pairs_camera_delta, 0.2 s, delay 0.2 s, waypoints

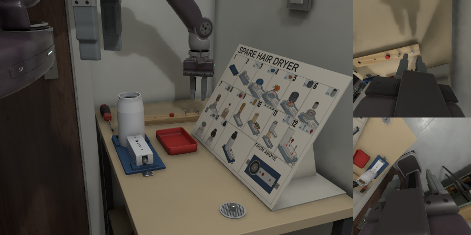R -113 -108 539, 1 94 35, -22 34 -91, 71. L 71 -70 1172, -1 94 35, 98 7 -18, 23. Base. Camera 429, 0 -94 -35

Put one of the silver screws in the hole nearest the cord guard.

R: position x=+0 y=+0 z=+0 rotation rx=+0.0 ry=+0.1 rz=+0.0 | L: position x=+0 y=+18 z=+6 | base forward=+0 left=+1 turn_left=+0.0
